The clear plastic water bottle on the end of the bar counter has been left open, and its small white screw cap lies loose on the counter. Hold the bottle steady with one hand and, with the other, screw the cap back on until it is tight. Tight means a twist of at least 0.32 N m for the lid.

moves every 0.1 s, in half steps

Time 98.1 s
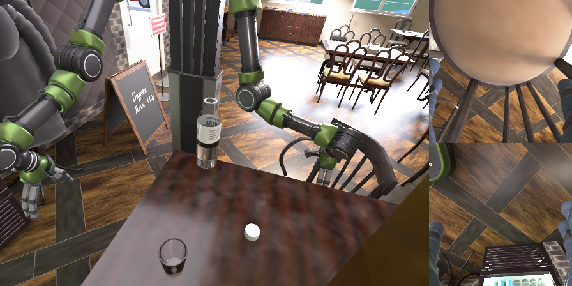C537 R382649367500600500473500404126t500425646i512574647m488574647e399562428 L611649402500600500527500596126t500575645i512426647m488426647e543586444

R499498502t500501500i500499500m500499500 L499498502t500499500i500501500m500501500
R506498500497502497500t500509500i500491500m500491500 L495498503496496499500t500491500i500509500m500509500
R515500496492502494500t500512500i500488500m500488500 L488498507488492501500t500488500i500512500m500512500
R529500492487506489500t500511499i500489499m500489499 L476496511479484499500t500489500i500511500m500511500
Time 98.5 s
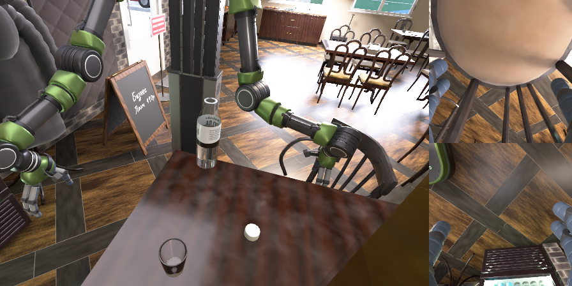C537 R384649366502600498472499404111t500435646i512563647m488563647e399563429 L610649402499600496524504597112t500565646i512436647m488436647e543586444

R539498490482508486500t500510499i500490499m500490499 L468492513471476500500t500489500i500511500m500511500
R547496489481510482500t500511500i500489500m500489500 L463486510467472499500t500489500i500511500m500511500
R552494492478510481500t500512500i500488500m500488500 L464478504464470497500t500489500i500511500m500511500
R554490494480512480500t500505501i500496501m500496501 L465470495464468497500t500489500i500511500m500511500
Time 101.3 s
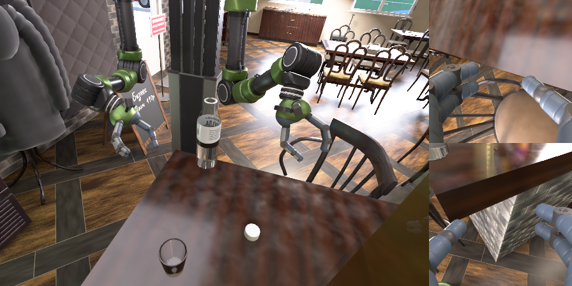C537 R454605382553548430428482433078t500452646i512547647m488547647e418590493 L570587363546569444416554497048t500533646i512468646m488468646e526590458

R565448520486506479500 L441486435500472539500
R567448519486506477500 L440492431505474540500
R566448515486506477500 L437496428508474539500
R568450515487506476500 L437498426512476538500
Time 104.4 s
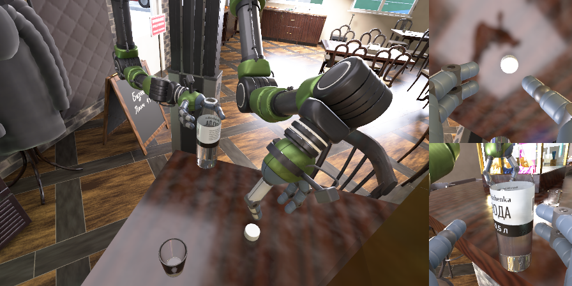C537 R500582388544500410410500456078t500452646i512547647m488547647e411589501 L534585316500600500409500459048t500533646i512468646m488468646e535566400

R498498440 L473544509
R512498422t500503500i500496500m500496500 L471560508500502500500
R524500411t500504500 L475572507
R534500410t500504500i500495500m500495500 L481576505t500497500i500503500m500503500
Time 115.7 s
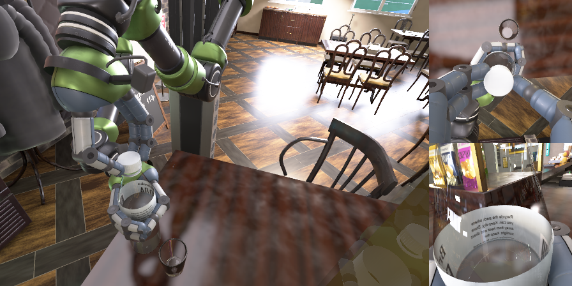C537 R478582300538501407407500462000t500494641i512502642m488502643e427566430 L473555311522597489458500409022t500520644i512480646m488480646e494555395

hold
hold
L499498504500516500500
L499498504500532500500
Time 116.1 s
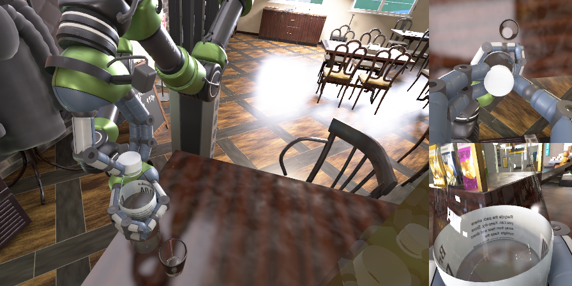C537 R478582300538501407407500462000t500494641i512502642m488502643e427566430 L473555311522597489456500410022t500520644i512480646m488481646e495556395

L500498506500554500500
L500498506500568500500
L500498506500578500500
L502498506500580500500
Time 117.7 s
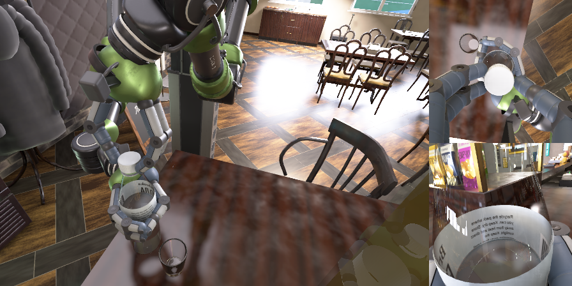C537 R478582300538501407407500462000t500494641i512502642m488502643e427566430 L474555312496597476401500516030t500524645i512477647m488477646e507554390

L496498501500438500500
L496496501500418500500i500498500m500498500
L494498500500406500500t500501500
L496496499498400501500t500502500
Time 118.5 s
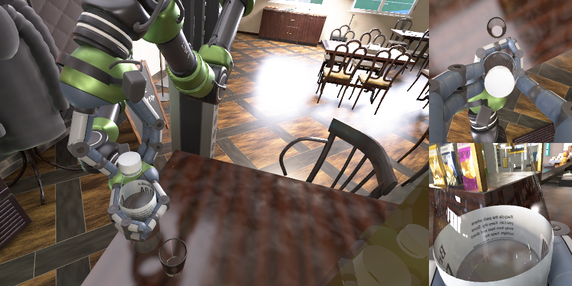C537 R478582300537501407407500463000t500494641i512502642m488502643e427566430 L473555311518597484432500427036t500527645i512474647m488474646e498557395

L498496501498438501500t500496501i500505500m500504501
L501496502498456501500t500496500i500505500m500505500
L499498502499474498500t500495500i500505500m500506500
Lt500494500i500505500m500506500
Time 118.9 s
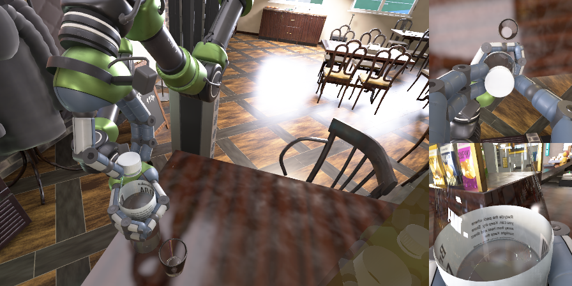C537 R478582300537501407407500463000t500494642i512502642m488502642e427566430 L473555311521597490457500410027t500523646i512479647m488479647e495555395

Lt500499500i500505500m500501500
Lt500495498i500504499m500505498
Lt500486494i500510496m500512495
Lt500478490i500516493m500518493
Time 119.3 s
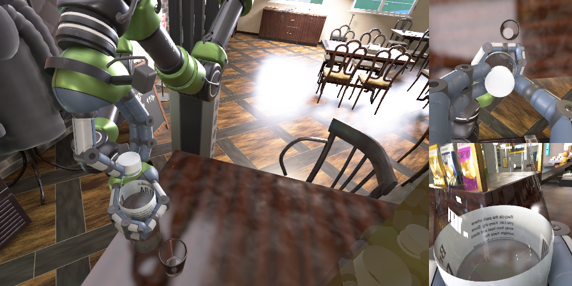C537 R478582300538501407407500462000t500494642i512502642m488502642e427566430 L473555311522597490458500409023t500521645i512481647m488480647e494555395

Lt500477490i500517493m500518493
L501496502500502500500i500517493m500519493
L501496504500516500500
L499498504500532500500
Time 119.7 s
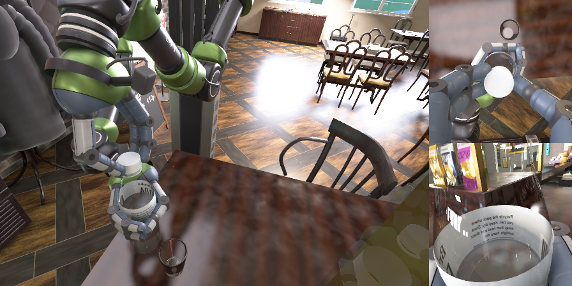C537 R478582300538501407407500462000t500494642i512502642m488502642e427566430 L473555311522597490456501410022t500520645i512481646m488480646e495555395

L500498506498554501500
L500498506500568500500
L500498506500578500500
L502498506501580502500
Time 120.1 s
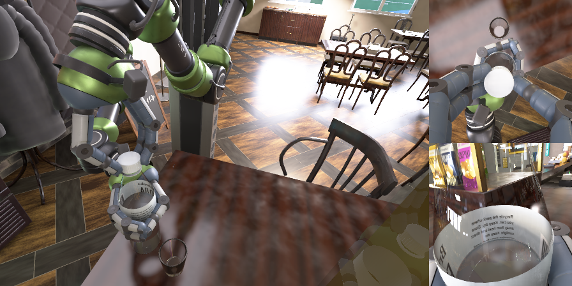C537 R478582300537500407407500463000t500494642i512502642m488502642e427566430 L473555311517597483428501431022t500520645i512481646m488480646e498557395

L502498506501582502500
L502498506501582502500
L500498506500582500500
L500498506500580500500
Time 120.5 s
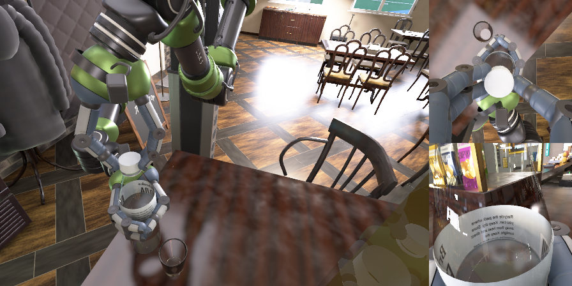C537 R478582300537501407407500463000t500494642i512502642m488502642e427566430 L473555312507597477404501471022t500520645i512482646m488480646e504557393

L502498506500574500500
Rt500510496i500493497 L501498504501564502500t500484494i500513495m500514495
L501498504501550502500t500494499i500505499m500505499
L499498504501536502500t500501500i500499500m500499500
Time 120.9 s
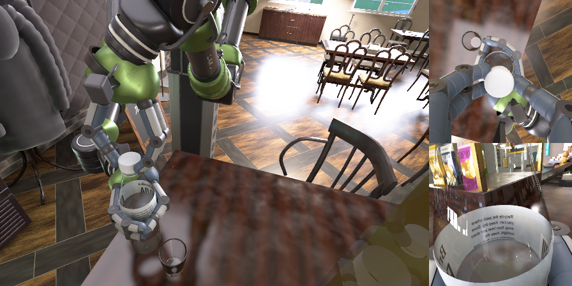C537 R478582300537501407407500463000t500494642i512502642m488502642e427566430 L474555312498597476400500510023t500520645i512481646m488480646e507555390

L499498504500520500500t500502500i500498500m500498500
L499498504500506500500t500503500i500497500m500497500
L497498503500486500500t500504500i500496500m500496500
L497498503500464500500t500505500i500494500m500495500
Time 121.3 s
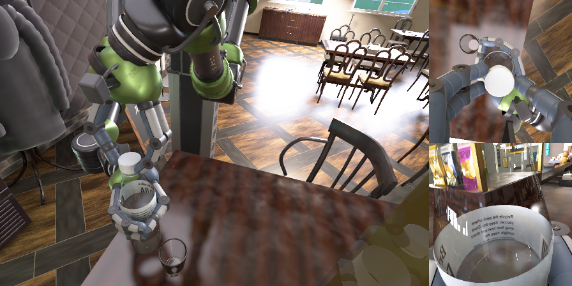C537 R478582300538501407407500462000t500494642i512502642m488502642e427566430 L474555312496597476401500517030t500524645i512478647m488477647e507554389

L494498502500438500500t500503500i500496500
L494498502500418500500m500498500
L494498502498406501500
L494498502498400501500
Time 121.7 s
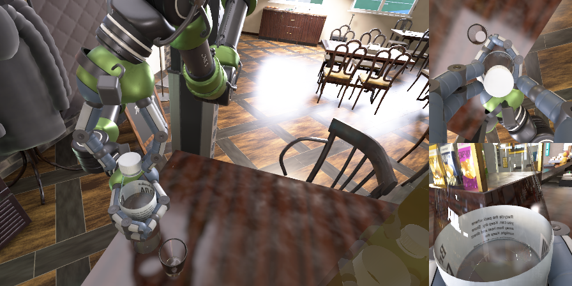C537 R478582300538501407407500462000t500494642i512502642m488502642e427566430 L473555312506597477403500475036t500527645i512474647m488474647e504557393

L496496501498400501500
L496496499498402499500t500501500
L498498499498410499500
L498498499498422499500t500496500i500505500m500504500
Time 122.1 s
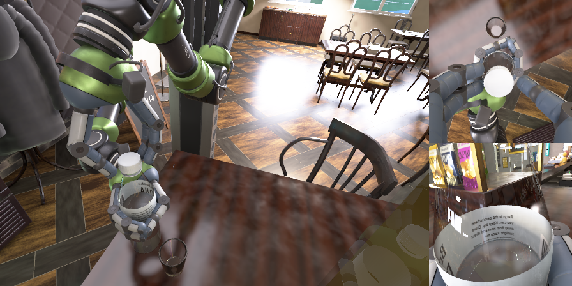C537 R478582300537501407407500463000t500494642i512502642m488502642e427566430 L473555311517597484432500427037t500528645i512474647m488474647e498557395

L498498501498438501500m500505500
L499496502498456501500t500496500i500505500m500505500
L499496502500474500500t500496500i500505500m500505500
Lt500496500i500505500m500505500
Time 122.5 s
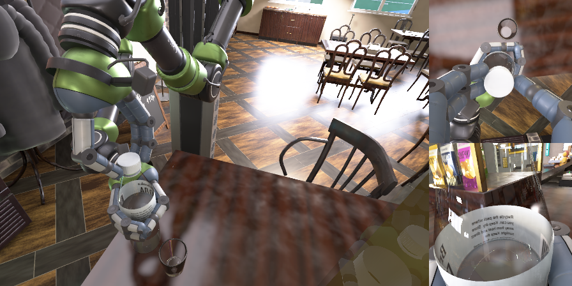C537 R478582300538501407407500462000t500494642i512502642m488502642e427566430 L473555311521597489456499410027t500523645i512479647m488478647e495556395

Lt500496501i500502500m500501500
Lt500496499i500504499m500504499
Lt500488495i500511496m500511496
L501500504t500480490i500518493m500518493
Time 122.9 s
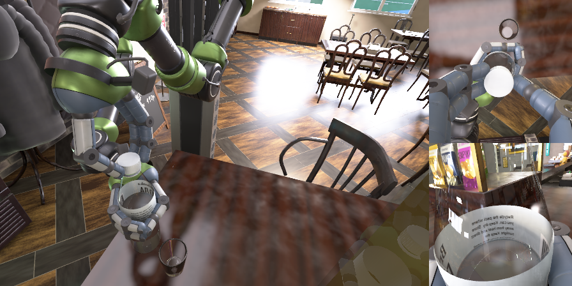C537 R478582300538501407407501462000t500494642i512502642m488502642e427566430 L473555311521597490458500409023t500520645i512480647m488479647e495555395

L501500504499510498500t500479490i500519492m500519492
L499498504499526498500t500479491i500519493m500520493
L500498506500548500500
L500498506500566500500i500519493m500519493
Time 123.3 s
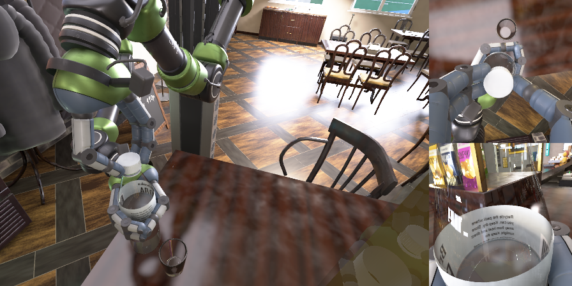C537 R478582300538501407407500462000t500494642i512502642m488502642e427566430 L473555311521597488447501415021t500519644i512481646m488480646e496556395

L500498506498580501500
L500498506498586501500
L500498506501586502500
L502498506501580502500
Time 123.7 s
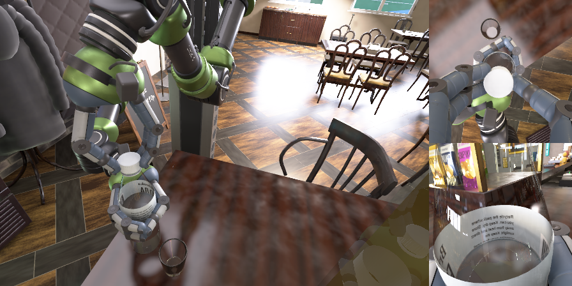C537 R478582300538501407407500462000t500494642i512502642m488502642e427566430 L473555312513597479414500449021t500519644i512481646m488480646e501558395

L499498504501570502500
L499498504501558502500
L499498504500546500500
L499498504500538500500
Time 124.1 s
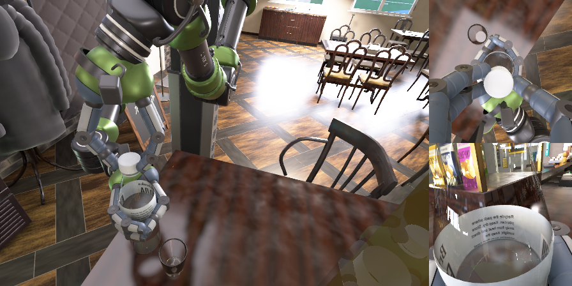C537 R478582300537501407407500463000t500494642i512502642m488502642e427566430 L473555312504597476402500483021t500519644i512481646m488480646e505557392

L499498504500534500500
L499498504500532500500
L499498504500528500500
L499498504500522500500
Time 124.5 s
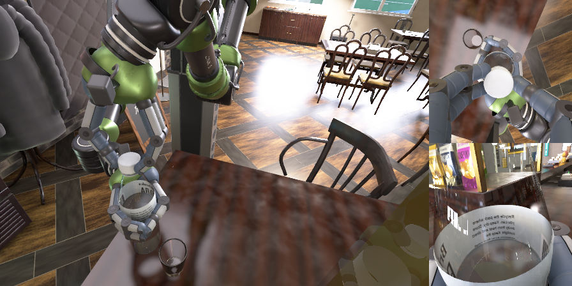C537 R478582300537501407407500463000t500494642i512502643m488502642e427566430 L473555312500597476400500501021t500519644i512481646m488480646e506555391

L499498504500516500500
R499496504500500500500 L499498504500498500500
hold
hold
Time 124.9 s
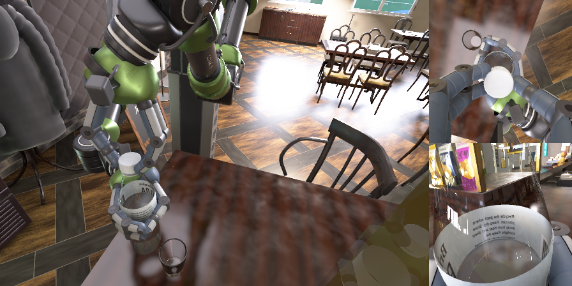C537 R478582300536501407407500464000t500494642i512502643m488502642e428566431 L473555312500597476400500503021t500519644i512481646m488480646e506555391

hold
hold
R497496505t500509496i500494498m500494497 Lt500482493i500517494m500516495
Rt500504498i500498499m500497499 L497496503t500492498i500507498m500507498
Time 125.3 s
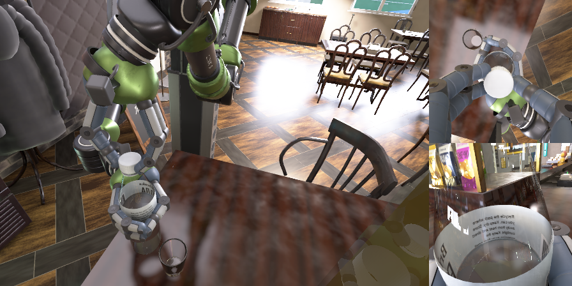C537 R478582300536500407407500464000t500494642i512502643m488502642e428566431 L473555312500597476400500502022t500519644i512481646m488480646e506555391

R498498507t500499500i500501500m500501500 Lt500501500i500499500m500499500
R496498507t500498500i500502500m500502500 L497494503t500502500i500498500m500498500
R496498509t500497500i500503500m500503500 L499494504t500502500i500497500m500497500
R496498509t500497500i500503500m500503500 L499492504t500503500i500497500m500496500
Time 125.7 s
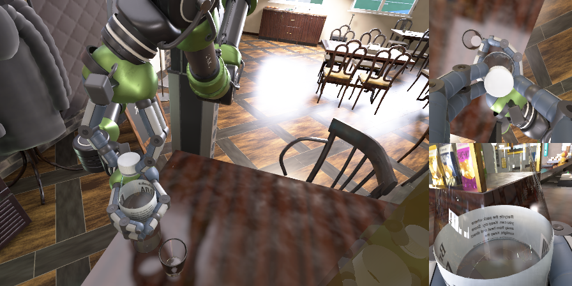C537 R478582301537500407407501463000t500491643i512505643m488505643e427567431 L473555312500597476400500502027t500522645i512478647m488478646e506555391

R495498512t500488502i500514502m500514502 L499486504496502499500t500511500i500489500m500489500
R494496516t500476502i500521502m500525502 L499474504494502500500t500511500i500489500m500488500
R489496528t500466501i500530502m500533502 L499456504490500501500t500509500m500492500
R482496542t500468501i500530502m500532502 L500440506485500500500
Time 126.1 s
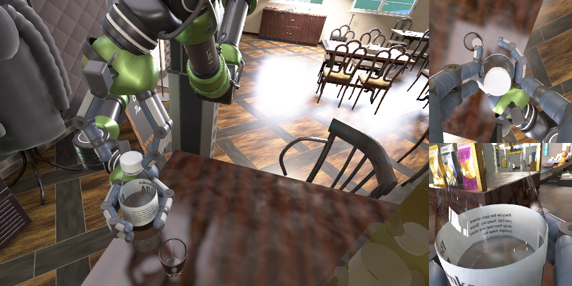C537 R477582303537501407407500463041t500468645i512525645m488527645e427569433 L473551312499596473400500503048t500533645i512468647m488467647e506554390

R474498565i500526501m500524501 L501428510481500499500
R467498585t500491500 L501424518479500499500
R459498602 L505428528477500500500
R455496611m500502500 L508436537475500500500
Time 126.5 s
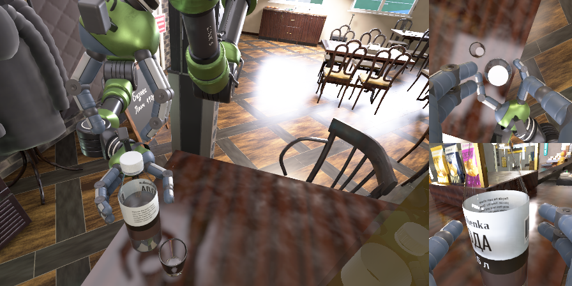C537 R472582315537501407407500463085t500448645i512550647m488550647e424578447 L474539314499593462400500503051t500535645i512466647m488466647e505553389

R455496609i500501500 L511452542477500500500
R459496602 L511468542482500501500
R467498585 L510482537487500499500
R474498565 L507492527492500500500
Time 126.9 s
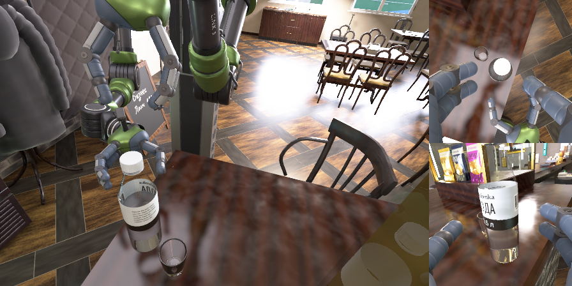C537 R466581332537501407407500463086t500448645i512551647m488551647e420585464 L476533320499588452400500503051t500535645i512466647m488466647e505556392

R486498539 L505496517
hold
R498498507 L501500504
hold
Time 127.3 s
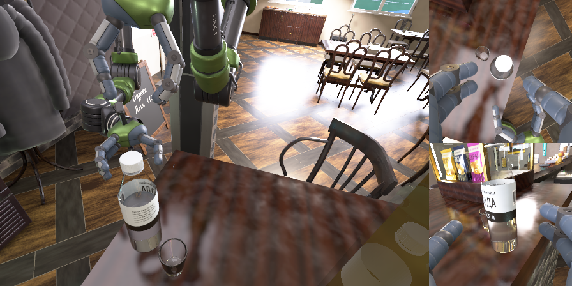C537 R464581337537501407407500463086t500448645i512551647m488551647e419587468 L476533322499587450400500503051t500535645i512466647m488466647e506558393

hold
hold
hold
hold
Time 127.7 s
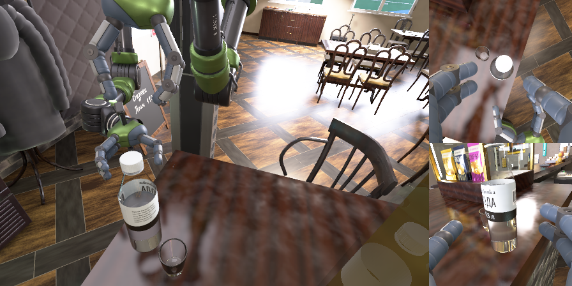C537 R464581337537501407407500463086t500448645i512551647m488551647e419587468 L476533322499587450400500503051t500535645i512466647m488466647e506558393

hold
hold
hold
hold
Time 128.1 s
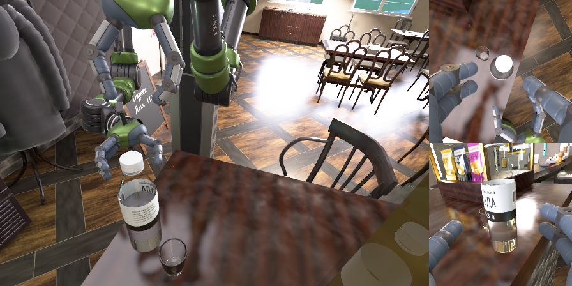C537 R464581337537501407407500463086t500448645i512551647m488551647e419587468 L476533321499587450400500503051t500535645i512466647m488466647e506558393

done
